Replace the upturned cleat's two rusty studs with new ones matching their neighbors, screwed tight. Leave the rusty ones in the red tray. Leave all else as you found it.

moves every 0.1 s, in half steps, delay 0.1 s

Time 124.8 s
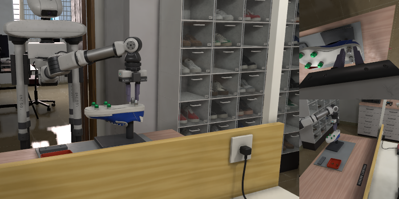C512 R485580595500600500587500550026e402545621

hold
R500500500
R500500500500500500474
hold
hold
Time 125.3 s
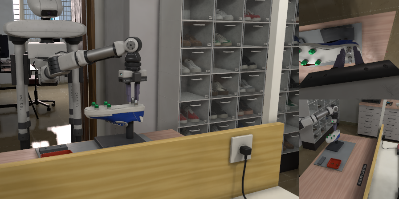C512 R485580595500600500585500552021e402546621

hold
hold
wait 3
R500500500500528500500
R500500500500558500500
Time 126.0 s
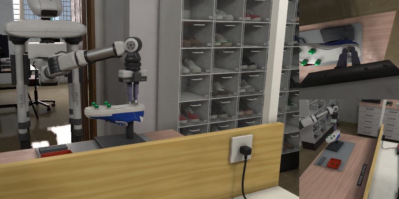C512 R485580595500600500586500550014e402545621

R500500500501582499500
R500500500501598499500
R500500500500604500500e500504500
R500500500499606499500
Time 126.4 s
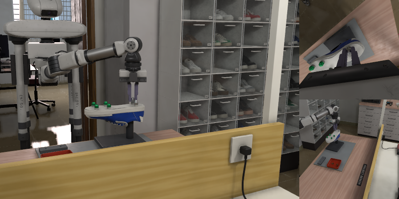C512 R485580595500600500599500488014e402545622

R500500500500606497500
R500500500500606497500
R500500500499606499500
R500502500499606499500
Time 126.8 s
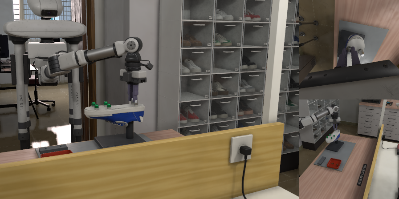C512 R485580595500600500561500421014e402544622

R500502500499606499500
R500502500499606499500
R500502500499604499500
R500502500499604499500
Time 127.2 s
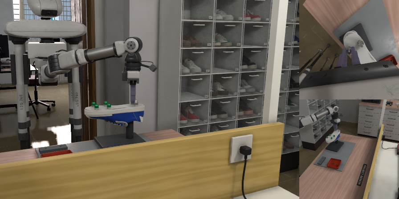C512 R485580595500600500487500401014e402543622

R499502501499606499500
R499502501499606499500
R499502501499606499500
R499502501500606500500
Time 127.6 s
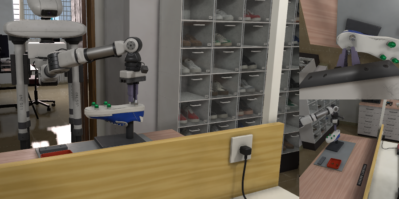C512 R485580595500600500420500440014e401542622

R500502503500606500500
R500502503500606500500
R501502501500606500500
R501502501499606499500
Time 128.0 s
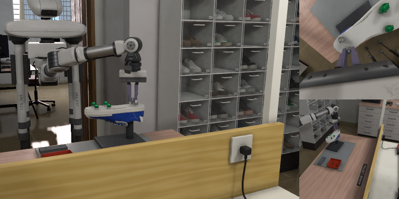C512 R485580595500600500401500515014e401540623

R501502501499604499500
R501502501499604499500
R501502501499606499500
R501502501499604499500
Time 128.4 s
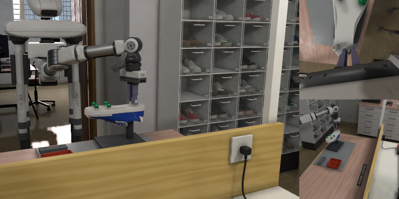C512 R485580595500600500441500581014e401538624

R501502501499588499500
R501502501499566499512
R501502501499536499500
hold
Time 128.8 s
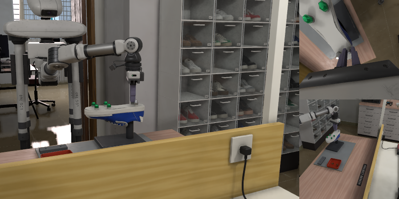C512 R485580595500600500495500600014e401537624

hold
R499500499500496500500
R499500499500472500500
R500500500500442500500
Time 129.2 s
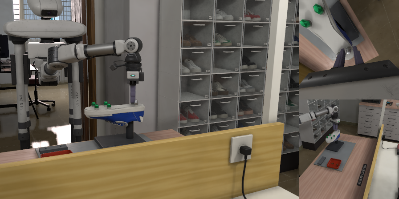C512 R485580595500600500494500600026e400537624

R500500500500416500500
R500500500500398500500
R500500500500392500500
R500500500499390501500
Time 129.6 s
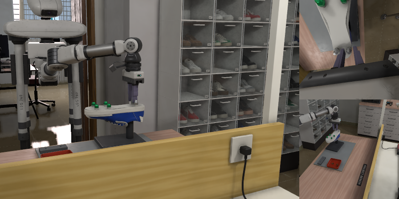C512 R485580595500600500434500575026e400539623

R500500500499390501500
R500500500500390500500
R500500500501388501500
R501500499499388501500
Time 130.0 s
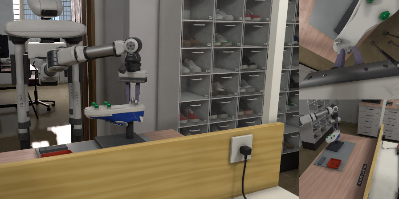C512 R485580595501600500400501502026e401541622

R500500500499390501500
R500500500500390500500
R500500500501390501500
R500500500501390501500
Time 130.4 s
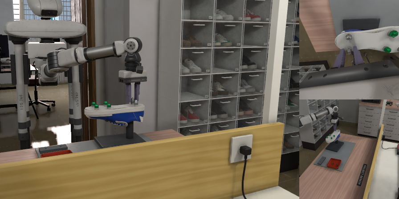C512 R485580595500600500431500428026e401542622

R500500500500390500500
R500500500500390500500
R500500500499390501500
R500500500499390501500
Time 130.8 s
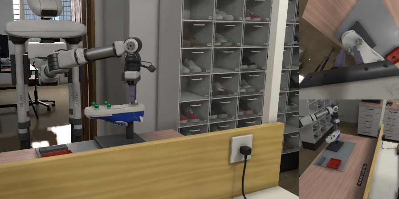C512 R485580595500600500506500400026e401543622

R500500500500388500500
R500500500501388501500
R500500500501390501500
R500500500500390500500
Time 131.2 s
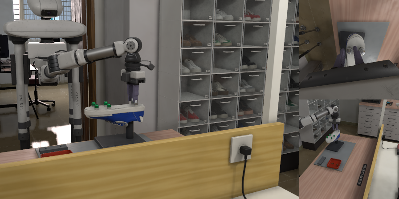C512 R485580595500600500578500437026e402545622

R500500500500390500500
R500500500499392501500
R500500500499402501500
R500500500500416500500
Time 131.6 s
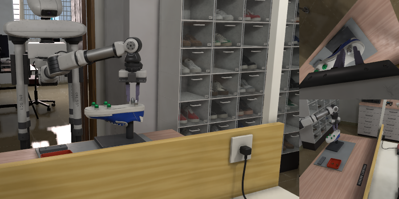C512 R485580595500600499599500513026e401545621

R500500500501438501500
R500500500500460500500
R500500500500480500500
R500500500
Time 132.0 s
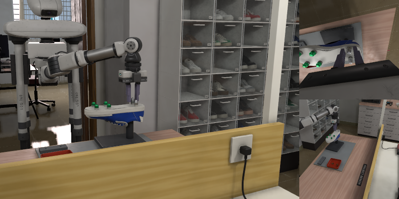C512 R485580595501600500586500551026e401546621

hold
R500500500500500500474
R500500500
hold
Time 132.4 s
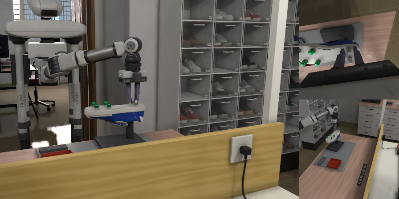C512 R485580595500600500585500552026e402546621

hold
hold
hold
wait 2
R500500500500526500500
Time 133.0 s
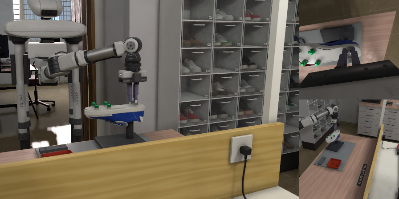C512 R485580595500600500585500552014e402546621

R500500500500556500500
R500500500500582500500
R500500500500596500500e500504500
R500500500499602499500
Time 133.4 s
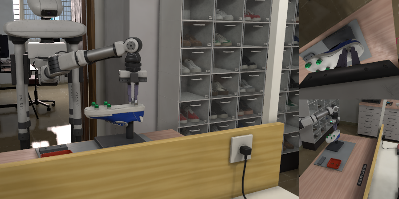C512 R485580595500600500600500499014e402546621

R500500500499604499500
R500500500500606497500
R500500500500606497500
R500500500499604499500
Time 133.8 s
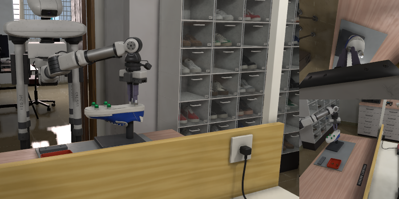C512 R485580595500600500570500429014e402545621

R500500500499604499500
R500500500499606499500
R500500500499606499500
R500500500499604499500
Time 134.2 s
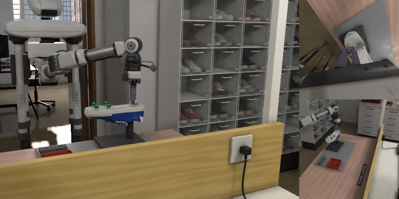C512 R485580595500600500499500400014e402544622

R500500500499604499500
R500502500499604499500
R500502500499604499500
R500502500499604499500
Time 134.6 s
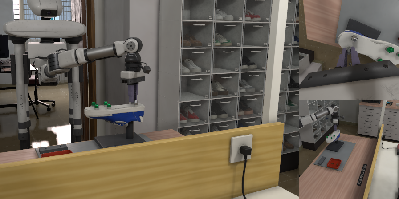C512 R485580595500600500429500430014e401542622

R500502500499606499500
R500502500499606499500
R500502500499604499500
R501502501499604499500
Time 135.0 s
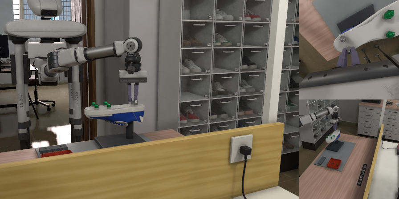C512 R485580595500600500400500501014e401541622

R501502501499602499500
R501502501499592499500
R501502501499580499500
R501502501499566499500
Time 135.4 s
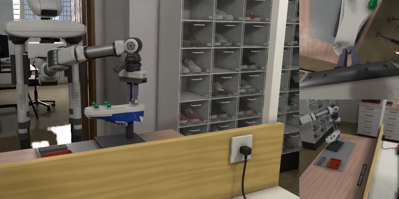C512 R485580595500600500423500564014e401539623

R501502501499552499500
R501502501499538499500
R501502501499528499500
R501502501499524499500
